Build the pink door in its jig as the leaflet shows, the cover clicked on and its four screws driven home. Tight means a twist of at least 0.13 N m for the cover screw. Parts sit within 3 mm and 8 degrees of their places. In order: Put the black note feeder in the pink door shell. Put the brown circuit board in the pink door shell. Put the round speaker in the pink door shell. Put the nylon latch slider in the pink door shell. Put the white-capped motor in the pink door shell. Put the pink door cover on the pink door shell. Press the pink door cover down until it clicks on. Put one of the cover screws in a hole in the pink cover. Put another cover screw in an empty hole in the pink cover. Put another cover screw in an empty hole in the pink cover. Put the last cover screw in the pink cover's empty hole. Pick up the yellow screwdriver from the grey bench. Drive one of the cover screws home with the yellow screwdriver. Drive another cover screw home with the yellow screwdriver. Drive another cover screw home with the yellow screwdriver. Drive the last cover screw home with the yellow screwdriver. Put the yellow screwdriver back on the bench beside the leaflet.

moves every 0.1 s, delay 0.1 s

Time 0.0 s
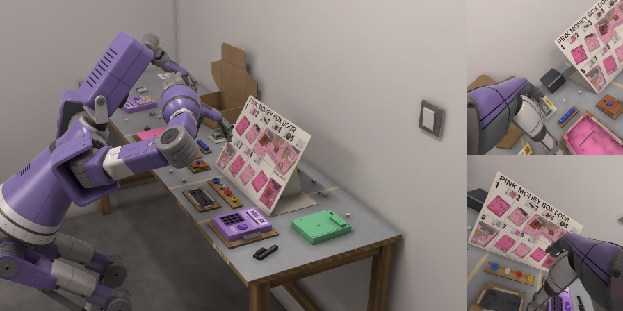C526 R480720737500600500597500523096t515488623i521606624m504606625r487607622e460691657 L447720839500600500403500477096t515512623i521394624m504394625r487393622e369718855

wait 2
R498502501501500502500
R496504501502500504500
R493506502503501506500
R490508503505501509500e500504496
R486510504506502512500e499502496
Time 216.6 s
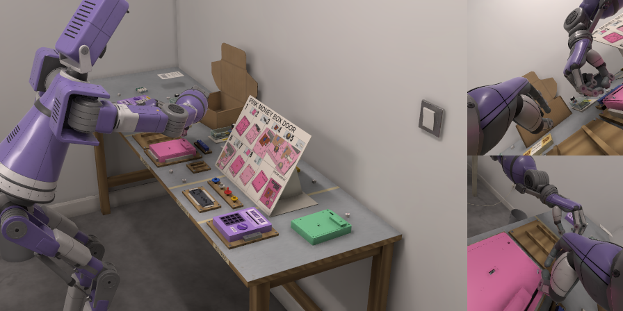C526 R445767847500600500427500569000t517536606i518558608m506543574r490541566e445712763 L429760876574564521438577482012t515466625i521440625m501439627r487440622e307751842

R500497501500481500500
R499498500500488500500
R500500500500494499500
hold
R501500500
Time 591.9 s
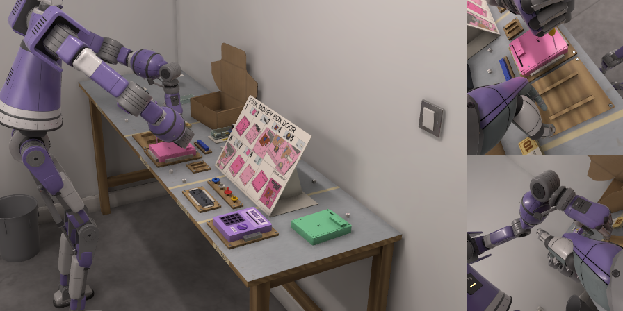C526 R407740835401494513513490599000t567594580i523544559m505542550r488541547e414698769 L429763876470582549457443570018t515476624i515430625m507457574r490460566e372696903

R499503505500512500500
R500503506500517500500
R501502508500522501500e489497474
R502502510500526502500
R503502512500529502500
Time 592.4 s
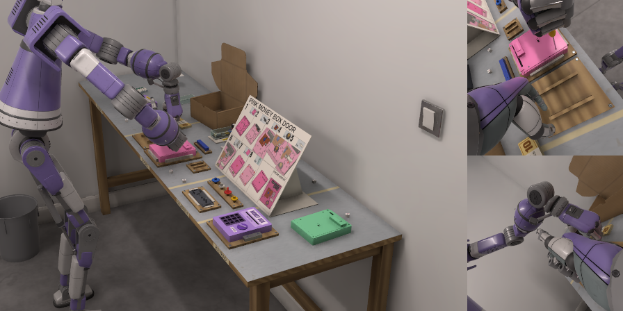C526 R407741839408495540540489591000t567594580i523544559m505542550r488541547e409697757 L429763876470582549457443570018t515476624i515430625m507457574r490460566e372696902

R504503511500529501500
R505504510500530501500
R505505510500530502500
R506506510500530502500
R507507508500530502500
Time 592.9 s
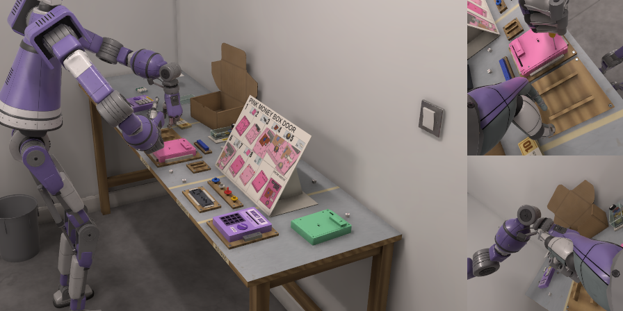C526 R411741847439495579579488560000t567594580i523544559m505542550r488541547e398700745 L429763876470582549457443570018t515476624i515430625m507457574r490460566e371696902

R508507507501530503500
R509507506501529503500
R510507506501528503500
R509507504502524503500
R507507502502519504500
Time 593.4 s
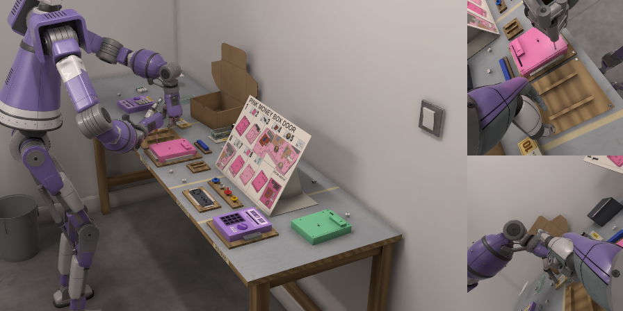C526 R418741852484496599598487515000t567594580i523544559m506542550r488541547e379711743 L429763876470582549457443570018t515476624i515430625m507457574r490460566e371696902

R504507501502512504500e482513507
hold
hold
hold
R501498497
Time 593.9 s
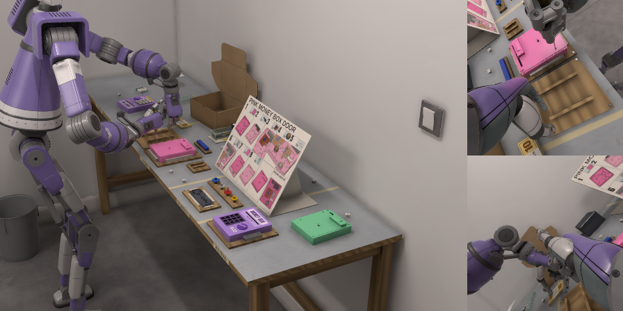C526 R420741852498497600599488502000t567594580i523544559m506542550r488541547e375714744 L429763876470582549457443570018t515476624i515430625m507457574r490460566e371696902

R503491495
R504490497504501501500
hold
R500499500
hold
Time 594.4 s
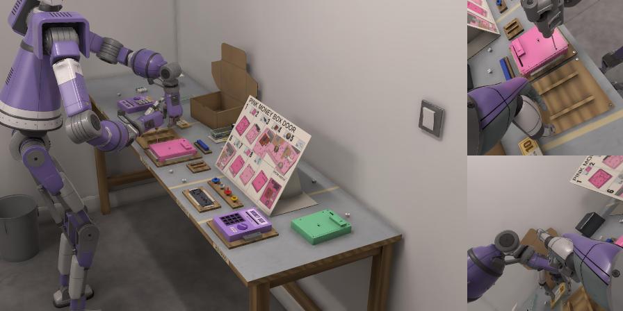C526 R421738851498494600599490501000t567594580i523544559m505542550r488541547e375713743 L430763876470582549457443570018t515476624i515430625m507457574r490460566e372696903

R499500500500498500500
R494498499500486500500
R489497497500473500500
R486498492500461500500
R485500488500452500500
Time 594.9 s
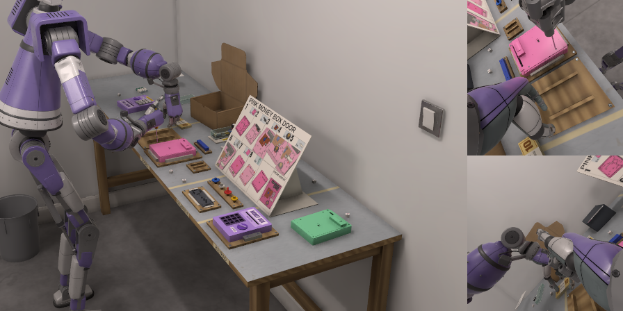C526 R418737851479493598597489520000t567594580i523544559m505542550r488541547e384707741 L429763876470582549457443570018t515476624i515430625m507457574r490460566e372696903

R486501483500447500500
R486502481499445500500
R490502480498449500500
R494501483498457500500
R497502487499468499500
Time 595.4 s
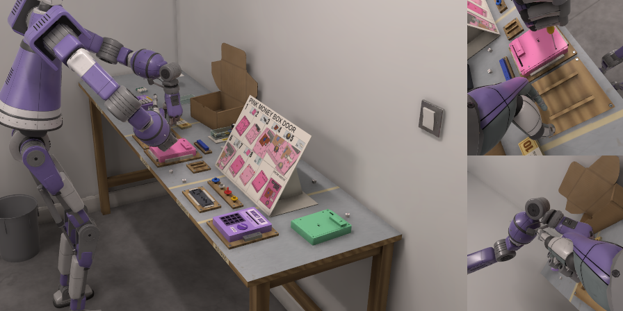C526 R408738841411493545546489588000t567594580i523544559m505542550r488541547e409696755 L430763876470582549457443570018t515476624i515430625m507457574r490460566e372696903

R499503491500478499500
R500503495500488500500
hold
hold
hold
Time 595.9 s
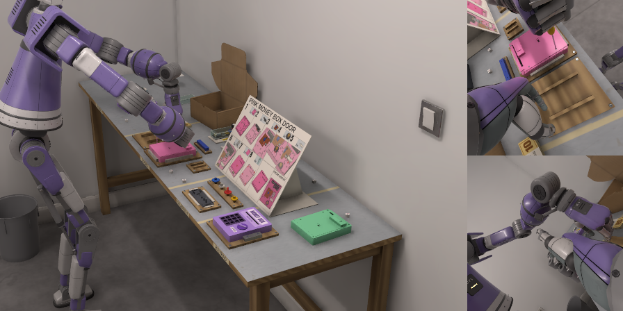C526 R407739835401493513513490599000t567594580i523544559m505542550r488541547e414698768 L429763876470582549457443570018t515476624i515430625m507457574r490460566e372696903

R500492499 L502500489
R501486496 L505500478
R504488483 L506500468e512493477
R507493471 L507501464e515488475
R509497462 L508500464e515487472
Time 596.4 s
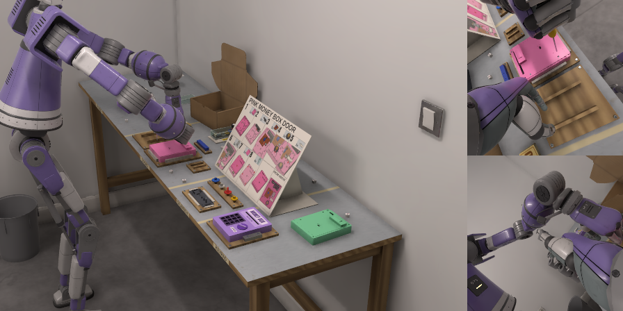C526 R408735832401494513513490599000t567594580i523544559m505542550r488541547e415695764 L431763868470582549457443570018t515476624i515430625m507457574r490460566e374695897

R509500459 L508500465e512492469
R509502461 L506500470e508495471
R508503466 L504501477
R505506479 L503500489
R502510491
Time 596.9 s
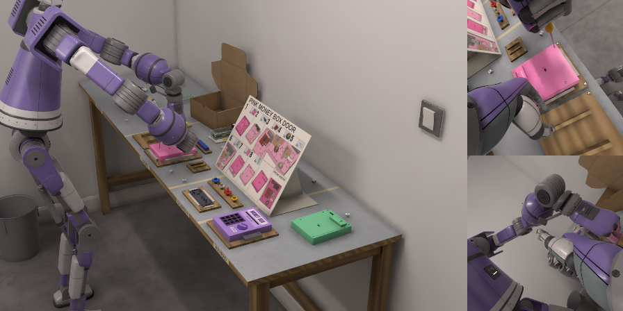C526 R413735812401494513514490599000t567594580i523544559m505542550r488541547e413692757 L435763852470582549457442570018t515476624i515430625m507457574r490460566e380690882

R500508498 L500500500
hold
hold
R500502500
R499504500
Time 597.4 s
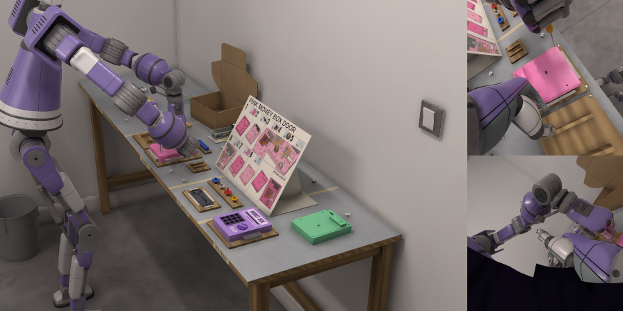C526 R413737810401493513513490599000t567594580i523544559m505542550r488541547e413694758 L435763851470582549457443570018t515476624i515430625m507457574r490460566e380690881

R499504500
R499503500
R499503500
R498504499500501500500
R499503501500505500500
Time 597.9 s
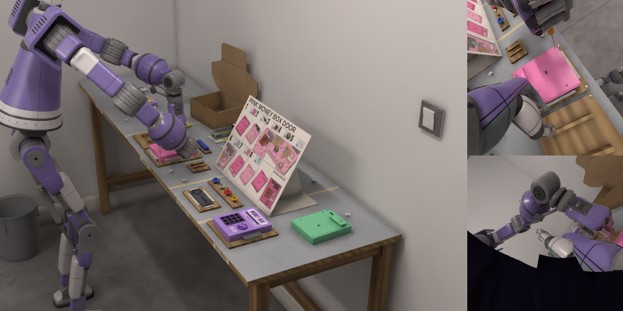C526 R413739810401493513513490599000t567594580i523544559m505542550r488541547e412695759 L435763851470582549457443570018t515476624i515430625m507457574r490460566e380690881

R499502504499510500500
R500502507499516500500
R501502508500522501500
R502502510500526501500
R503502511500528501500
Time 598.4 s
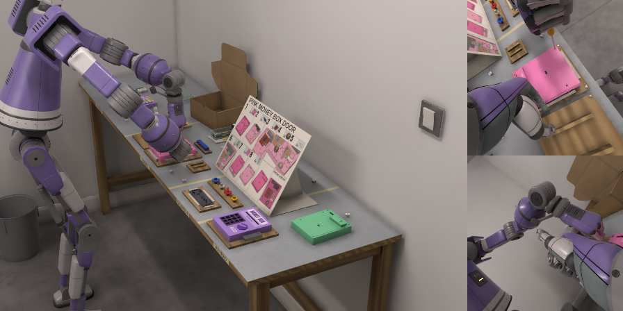C526 R413740813406495534534489593000t567594580i523544559m505542550r488541547e409693751 L435764851470582549457443570018t515476624i515430625m507457574r490460566e380690881

R505502511500530502500
R507502511500532502500e483492476
R508502510500533502500
R508502509500532502500
R509502508500532502500
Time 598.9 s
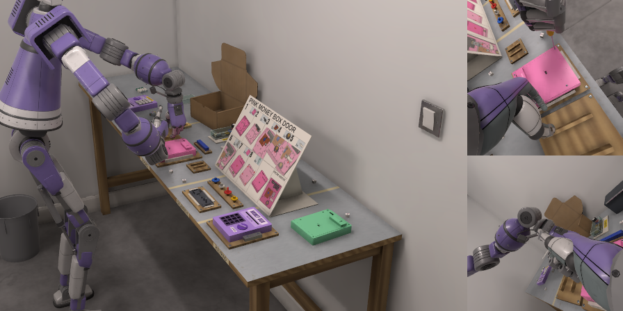C526 R417740821436494577577489563000t567594580i523544559m505542550r488541547e400689738 L435764851470582549457443570018t515476624i515430625m507457574r490460566e380690881

R511502508500532501500
R512502507500533501500
R513502505501534501500
R514502504501535501500
R515502502501535501500
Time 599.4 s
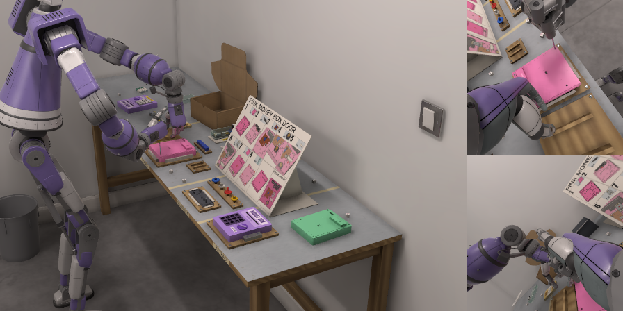C526 R425739826488494599599488511000t567594580i523544559m505542550r488541547e390692733 L435763851470582549457443570018t515476624i515430625m507457574r490460566e380690881

R515502500501535501500e481527510
R515502498501537501500e481531516
R515502496501537501500
R515502495501537501500
R514503493501537501500
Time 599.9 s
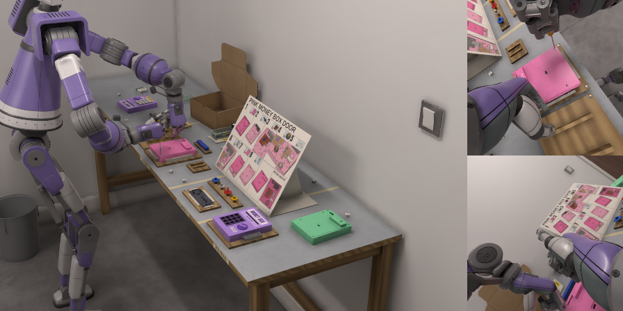C526 R436739825555494584583489445000t567594580i523544559m505542550r488541547e378710741 L435763851470582549457443570018t515476624i515430625m507457574r490460566e380690881

R513502491501537500500
R511502490500534500500e485530540
R509502490501531500500e490525539
R506502492501525500500e493518533
R504502494501518500500
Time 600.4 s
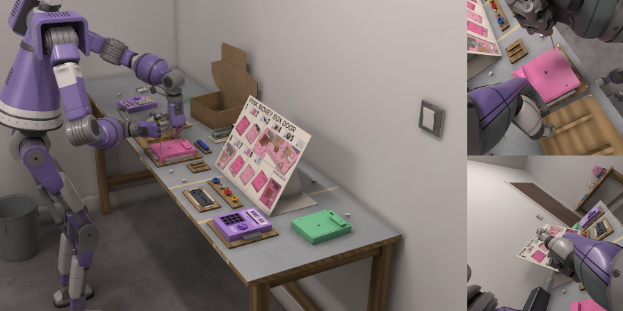C526 R444739818592494539538489408000t567594580i523544559m505542550r488541547e371724759 L435764851470582549457443570018t515476624i515430625m507457574r490460566e380690881

R502502496501510500500
hold
hold
hold
R499498499
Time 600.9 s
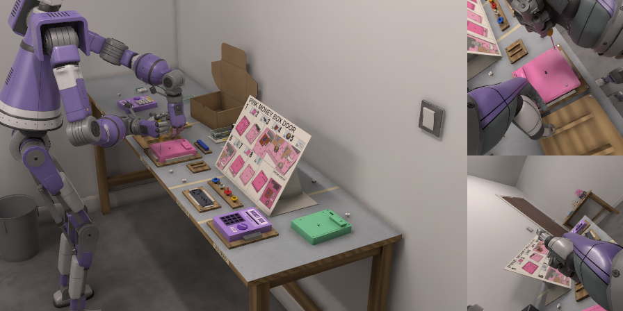C526 R444740816596495527527489404000t567594580i523544559m505542550r488541547e371725762 L435764851470582549457443570018t515476624i515430625m507457574r490460566e380690881

R499495499501498499500
R497494504501486499500
R493495510500471499500
R487497513500456499500e519462445
R482499514500446499500e529447442
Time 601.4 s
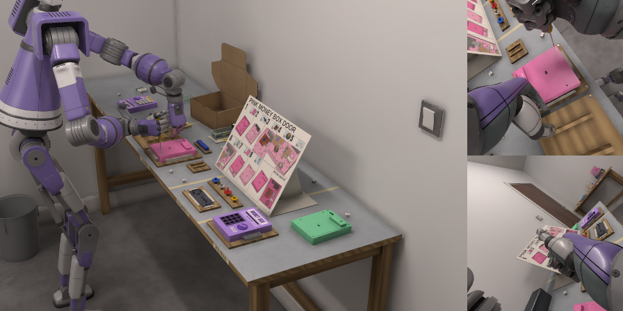C526 R441737821579493561560489421000t567594580i523544559m505542550r488541547e374717748 L435763851470582549457443570018t515476624i515430625m507457574r490460566e380690881

R478500511500440500500e535439449
R476500507500440500500
R475501501499441500500
R477501496499443500500
R479501491499444500500
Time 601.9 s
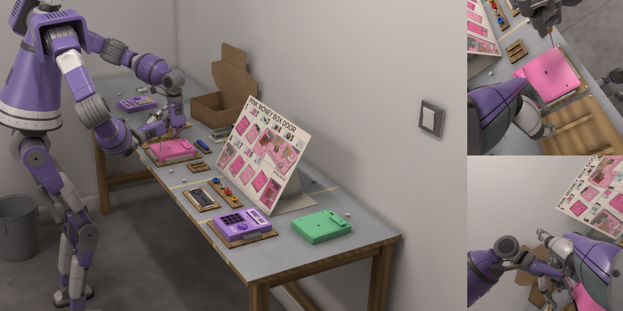C526 R427737826497492600599488502000t566594580i523544559m505542550r488541547e387694732 L435763851470582549457443570018t515476624i515430625m507457574r490460566e380690881

R481502487498444500500
R483502483498443500500
R486501480498441500500e537508540
R491501481498448501500e535511545
R496500484499457500500
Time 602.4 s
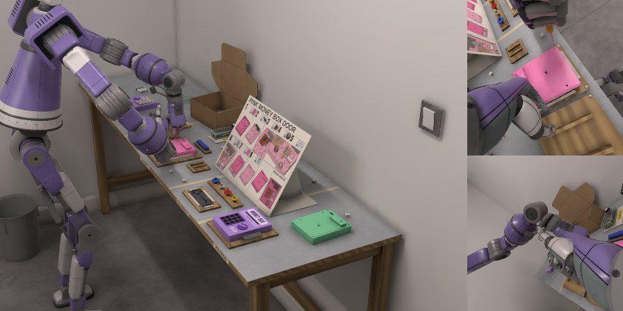C526 R414737816415494552552489585000t566594580i523544559m505542550r488541547e403690741 L435763851470582549457443570018t515476624i515430625m507457574r490460566e380690881

R497501488500469500500
R499501492500480500500
R500501496500488500500
hold
hold
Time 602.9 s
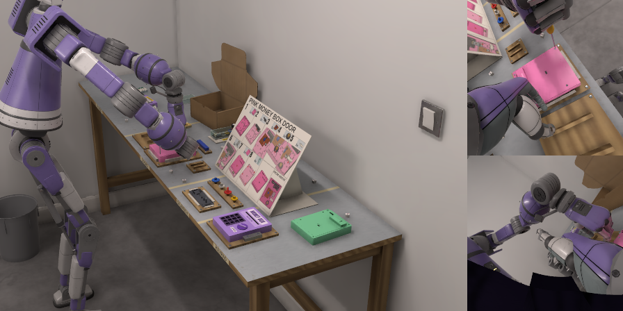C526 R413738810401494513514490599000t566594580i523544559m505542550r488541547e412695758 L435763851470582549457443570018t515476624i515430625m507457574r490460566e380690881

hold
R500502500
R500503500
R499504499
R498504499
R499503501500504500500
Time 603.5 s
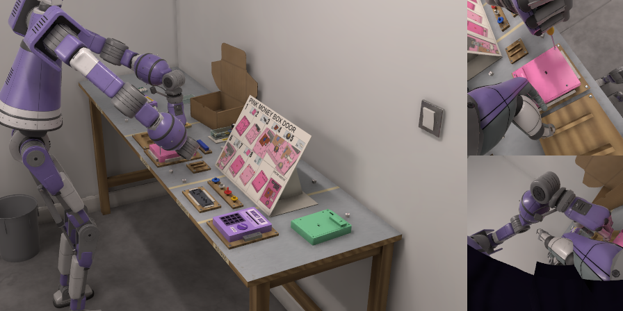C526 R413739810401494513514490599000t566594580i523544559m505542550r488541547e412696759 L435763851470582549457443570018t515476624i515430625m507457574r490460566e380690881

R499502504500510500500
R500502507500517501500
R501502509500522501500
R502502510500526501500
R503502511500528501500
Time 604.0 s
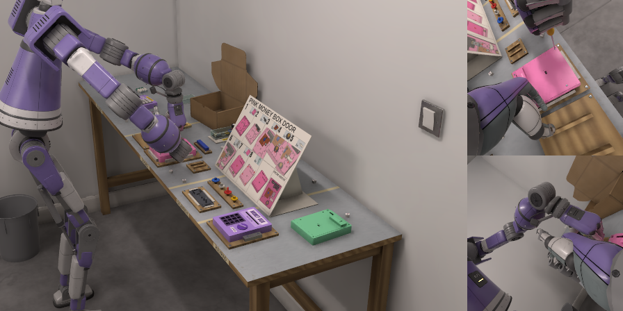C526 R413740814407495538538489592000t566594580i523544559m505542550r488541547e406693748 L435764851470582549457443570018t515476624i515430625m507457574r490460566e380690881

R505502511500531502500
R506502511500532502500
R507502510500532502500
R508502509500531501500
R510503508500532501500
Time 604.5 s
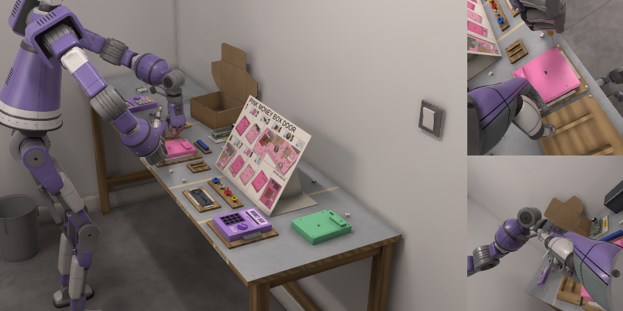C526 R417740821436494577577489563000t566594580i523544559m505542550r488541547e398690737 L435764851470582549457443570018t515476624i515430625m507457574r490460566e380690881

R511502508501533502500
R512502506501534502500e482508493
R513502505501534501500
R514503504500534501500
R514503502500534501500
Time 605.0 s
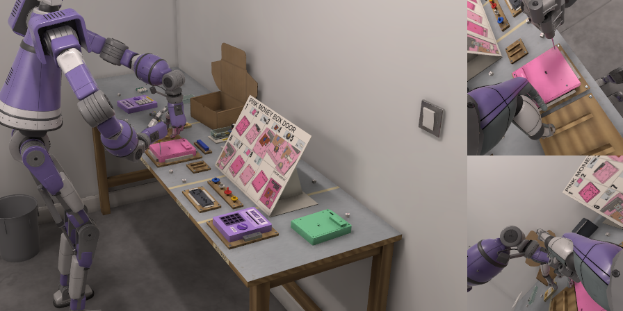C526 R426739826494494600599488505000t566594580i523544559m505542550r488541547e387695732 L435763851470582549457443570018t515476624i515430625m507457574r490460566e380690881

R515502500501536501500
R515502499501537501500
R515502496501538501500e475536523
R514502494501537501500e477537530
R513502493501537500500e477537536
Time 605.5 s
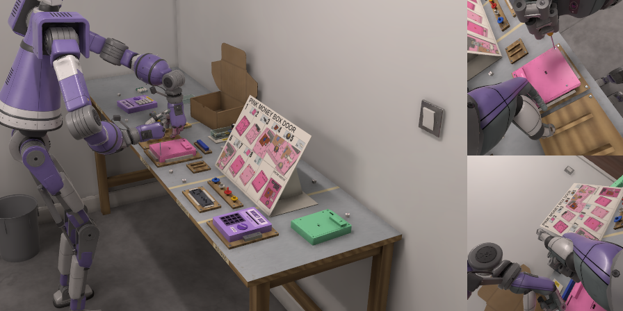C526 R435739825550494587586489450000t566594580i523544559m505542550r488541547e377708738 L435763851470582549457443570018t515476624i515430625m507457574r490460566e380690881

R513502492501537500500e479536541
R511502491501534500500
R509502491501530500500
R506502491501525500500
R504502494501518500500
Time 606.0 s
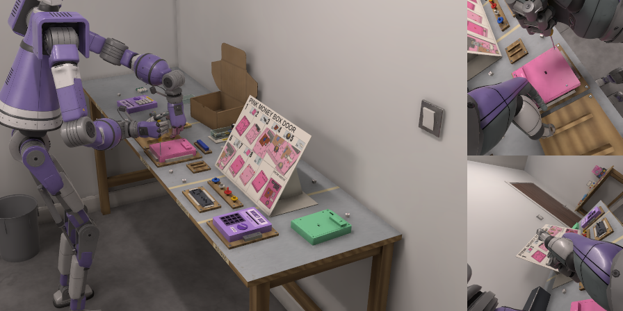C526 R443740818592494539538489408000t566594580i523544559m505542550r488541547e366725760 L435763851470582549457443570018t515476624i515430625m507457574r490460566e380690881

R502502497501510500500
hold
R500502499
hold
hold
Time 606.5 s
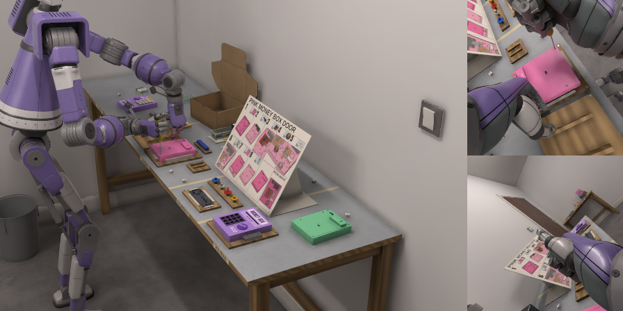C526 R444740816596495528527489404000t566594580i523544559m505542550r488541547e366727764 L435763851470582549457443570018t515476624i515430625m507457574r490460566e380690881

R499498499
R499495499501498499500
R497493504501486498500
R493495510501471499500e512478458
R487498513500456500500e522461441
R483499514500446500500e531448439
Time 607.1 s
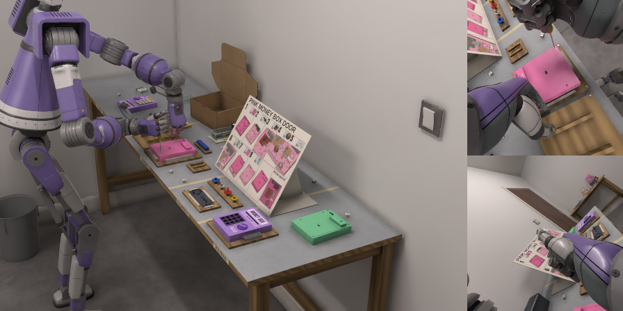C526 R443737819588493547546490412000t566594580i523544559m505542550r488541547e368722754 L435763851470582549457443570018t515476624i515430625m507457574r490460566e380690881

R478499511500441500500e537440448
R476500507500440500500e539442464
R476501501500442500500e537451480
R477502496499443500500e535463493
R479502491499444500500e533476505
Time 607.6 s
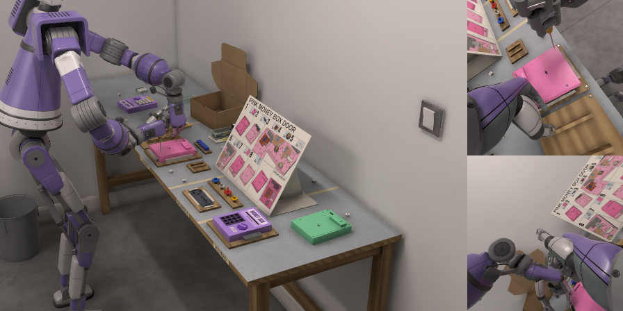C526 R428737826506492599599489493000t566594580i523544559m505542550r488541547e386695732 L435763851470582549457443570018t515476624i515430625m507457574r490460566e380690881

R482501487499446500500
R484500484499443500500
R486502481498442500500
R491501481498448500500
R495500484499458500500
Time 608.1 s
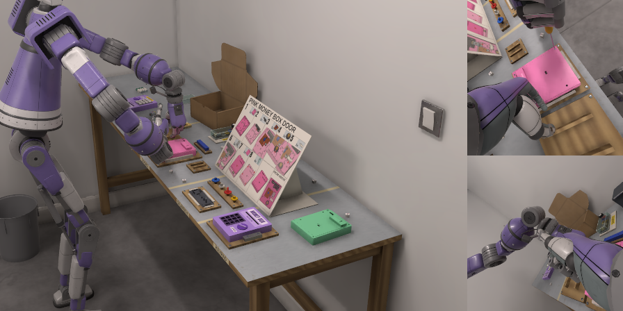C526 R415737818420493559559489580000t566594580i523544559m505542550r488541547e402691742 L435764851470582549457443570018t515476624i515430625m507457574r490460566e380690881

R497500488500469500500
R499502492500479499500
R500502496500488499500
hold
hold
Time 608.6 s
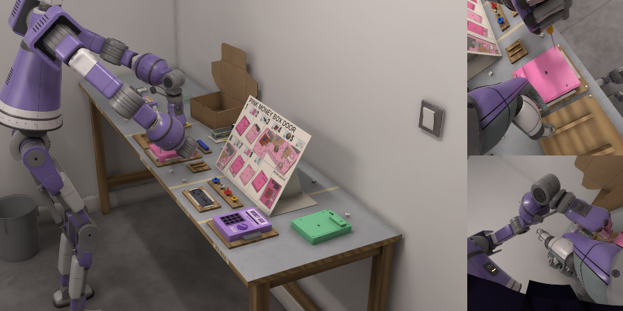C526 R413738810401494513514490599000t566594580i523544559m505542550r488541547e411696758 L435763851470582549457443570018t515476624i515430625m507457574r490460566e380690881

R500501500500499500500
R500503500
R499504499500500501500
R498504499500501501500
R499503501500505500500
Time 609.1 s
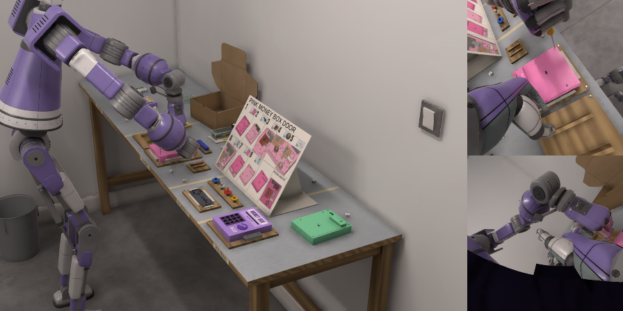C526 R413739810401493513513490599000t566594580i523544559m505542550r488541547e411697759 L435763851470582549457443570018t515476624i515430625m507457574r490460566e380690881

R499502504500510500500
R500502507500517501500
R501502508500522501500
R502502509500525501500
R503502511500529501500
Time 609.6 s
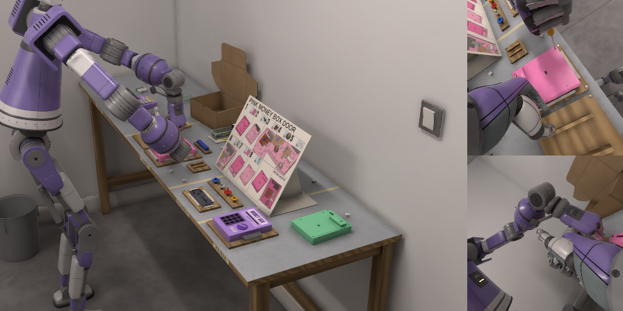C526 R413740814408494538538489592000t566594580i523544559m505542550r488541547e405694748 L435764851470582549457443570018t515476624i515430625m507457574r490460566e380690881

R505502512500531502500
R506502511500531502500
R508502510500532502500e482494479
R509502510500533501500e482496482
R509503508500532501500e481500486
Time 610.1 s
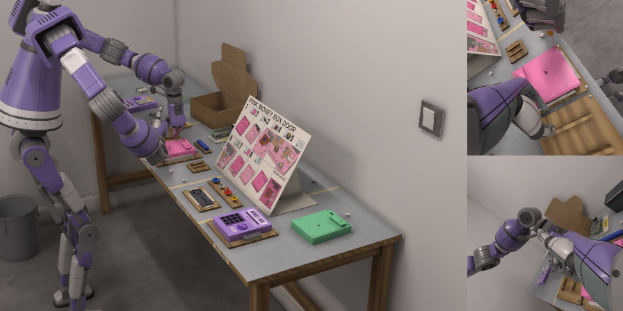C526 R418739821440494580580489559000t566594580i523544559m505542550r488541547e396691736 L435764851470582549457443570018t515476624i515430625m507457574r490460566e380690881

R511502508500533501500
R512502506501533502500
R513502505501534502500
R513502503501534501500
R514503502501535501500
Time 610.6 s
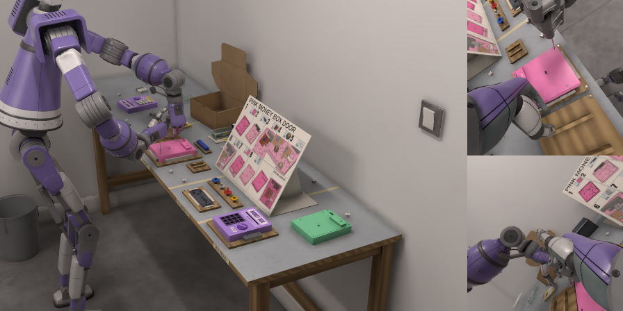C526 R426739826494493600599489505000t566594580i523544559m505542550r488541547e384696732 L435764851470582549457443570018t515476624i515430625m507457574r490460566e380690881

R514503500501536501500e473530511
R515503498500536501500
R514503497501536501500
R514502495501537501500
R513502493501537501500
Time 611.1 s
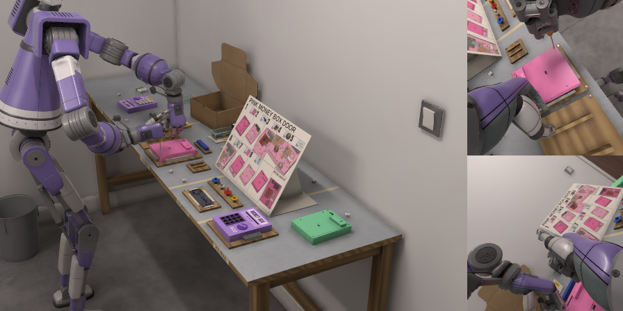C526 R436739825555493583582489444000t566594580i523544559m505542550r488541547e370713741 L435764851470582549457443570018t515476624i515430625m507457574r490460566e380690881

R512502491501536500500e478534543
R511502490501534500500e484529545
R509502490501531500500e488524544
R506502492501524500500e492518536
R504502494501517500500e496512527
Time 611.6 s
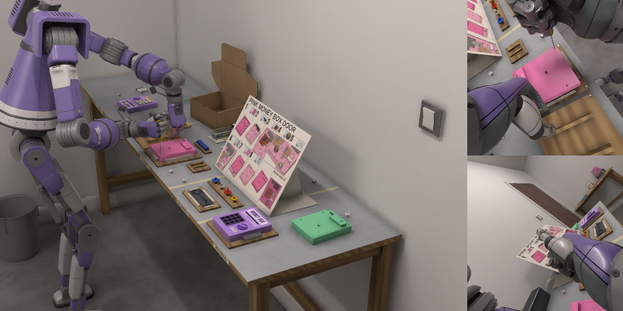C526 R443740819590494542542489410000t566594580i523544559m505542550r488541547e363725758 L435763851470582549457443570018t515476624i515430625m507457574r490460566e380690881

R502499495501510499500
R500495498501502499500
R497494503501487499500
R493495509501471499500
R487497512501456500500e521462438
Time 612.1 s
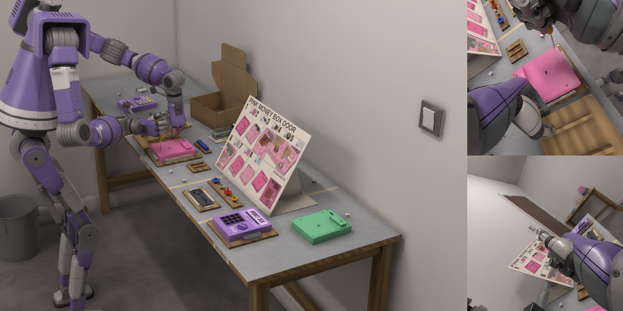C526 R443738818591493540540489409000t566594580i523544559m505542550r488541547e363724756 L435763851470582549457443570018t515476624i515430625m507457574r490460566e380690881

R482498514500446500500e535448434
R478500511500440500500e544439443
R476501507500440500500e546441461
R477500501499440500500e545447477
R478502496499443500500e541461493
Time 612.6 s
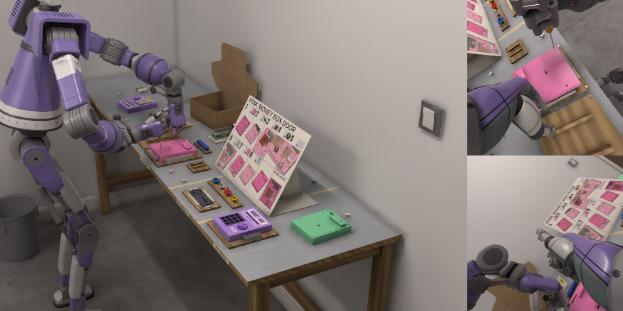C526 R430737826517492598598489482000t566594580i523544559m505542550r488541547e383697731 L435763851470582549457443570018t515476624i515430625m507457574r490460566e380690881

R480501491499444500500
R481501488499444500500
R483501484499443500500
R485501481498442500500
R490501481498448500500
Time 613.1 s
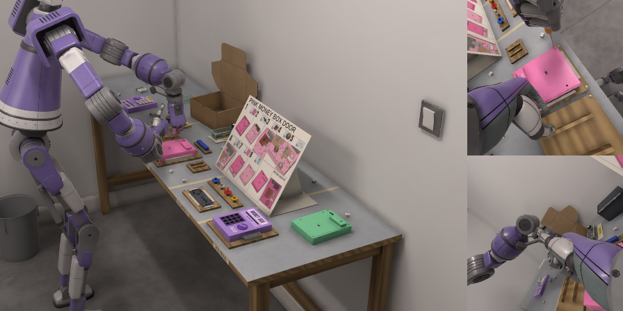C526 R416737819426492567567488573000t566594580i523544559m505542550r488541547e401692741 L435763851470582549457443570018t515476624i515430625m507457574r490460566e380690881

R496501484498458500500
R498501488499469500500
R499501492500480500500
R499502495501488500500
hold
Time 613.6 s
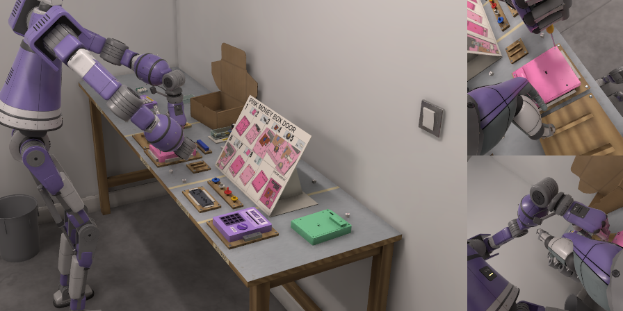C526 R413738810402493517518490598000t566594580i523544559m505542550r488541547e409696756 L435763851470582549457443570018t515476624i515430625m507457574r490460566e380690881

R501500500500498499500
hold
R500500501
R499501501
R499503500
